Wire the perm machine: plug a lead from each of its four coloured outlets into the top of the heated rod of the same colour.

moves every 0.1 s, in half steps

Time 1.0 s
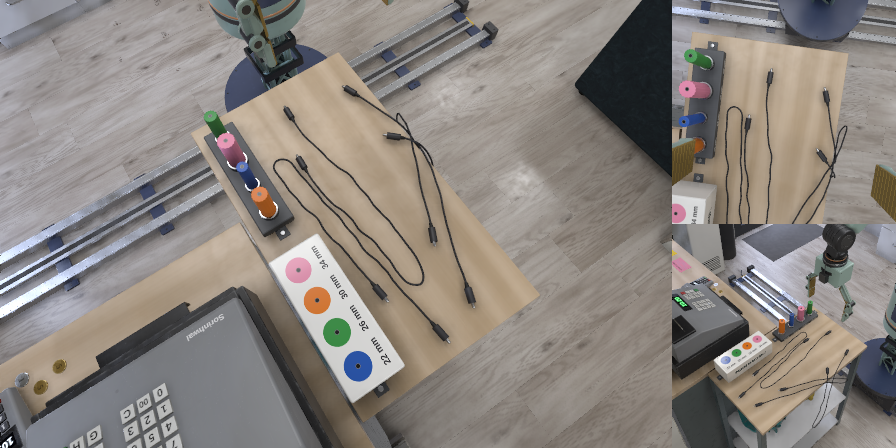C571 R491600357500600500584500554176e457444445

R500500500500500500460
R505500485498500499460
R511502462498500499460
R518506433497498497460
R526512409494498498460
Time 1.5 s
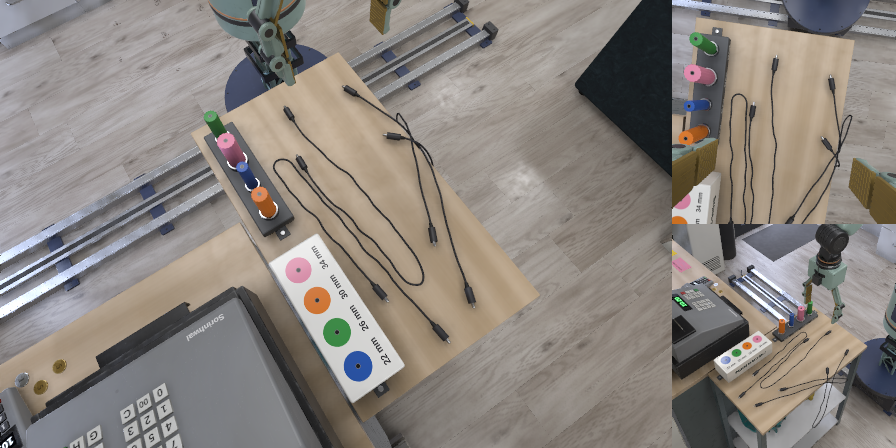C571 R494600347501600499584500555133e458446440

R530518391493498496460
R533526381493496496460
R533534375491496495460
R533538375491496495460
R533544375488494495460
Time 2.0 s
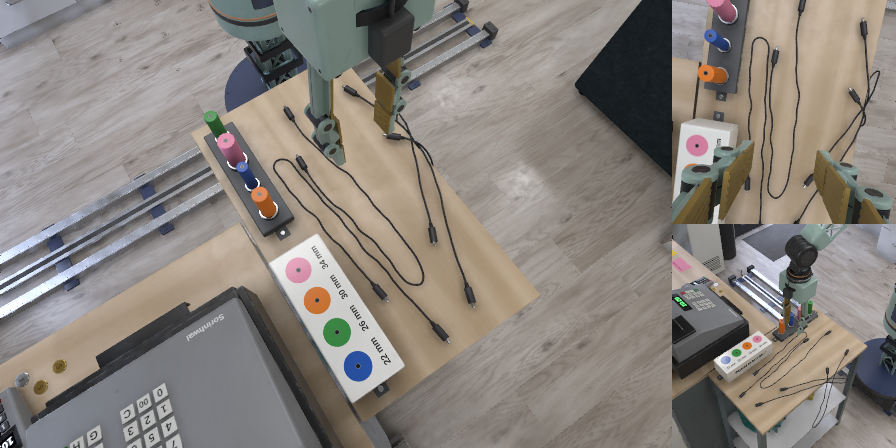C571 R503608317504600496582499557061e465460417

R533552378488494495460
R534558384488494495473
R532564385490494494500
R530572388491494495500
R527580394490496497500
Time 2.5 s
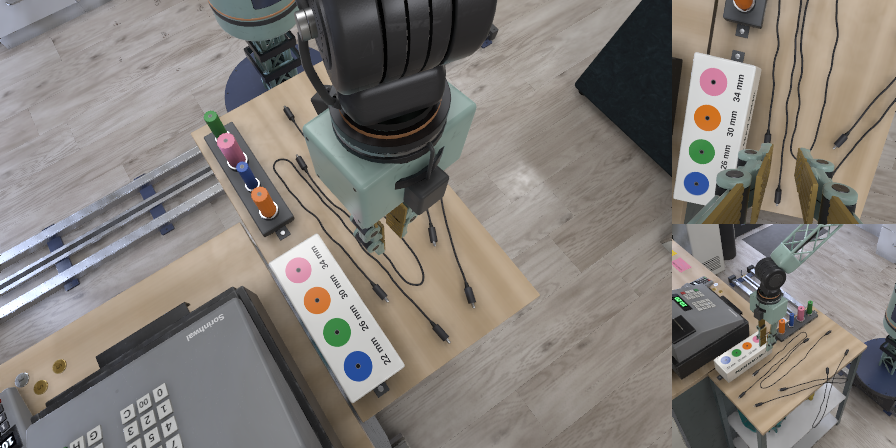C571 R511624287507599492579499562027e471480394

R524586407490496497500
R520584428493496496500
R512574449
R508560472496498499500
R502536489
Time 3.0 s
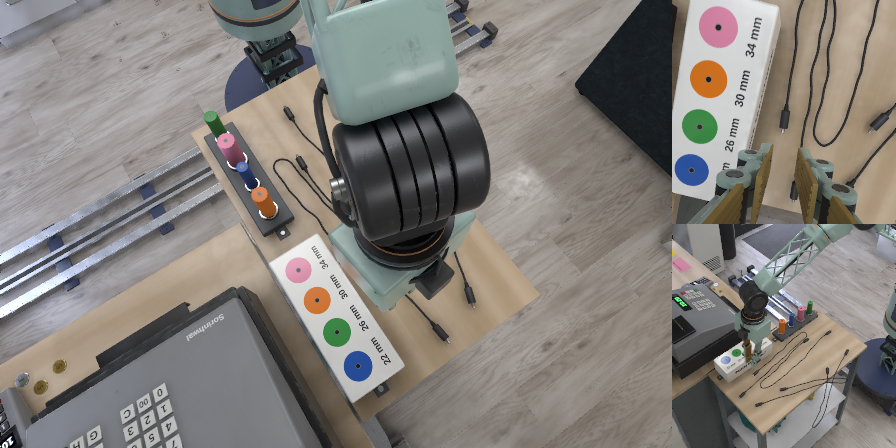C571 R515642273508599491577499564027e476500379

hold
hold
hold
R499502504
R492508522
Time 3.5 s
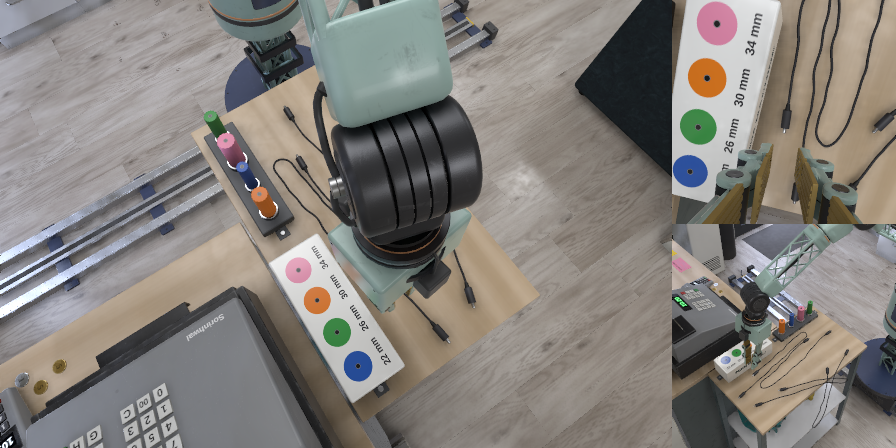C571 R515644274508599490577500564027e476500379

R483516541
R481536544499500502500
R484560534497500503500
R491580516499500504500
R493580502499500504500
